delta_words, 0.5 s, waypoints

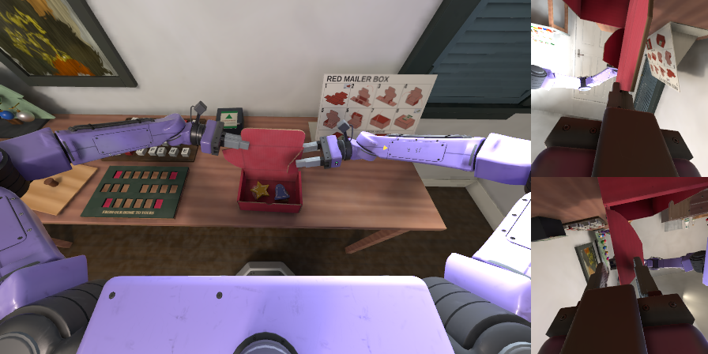R 109 456 364, -97 23 -1, 1 -1 -100, 48. L -62 410 376, 97 22 -6, 6 1 100, 2. Base. Head 0 58. Camera 1362, 0 85 53, 100 0 0

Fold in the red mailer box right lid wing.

R left 4 up 1 away 2 tipaway 0 close 40 L right 1 near 1 tipaway 0 close 1 B500500500 E499500
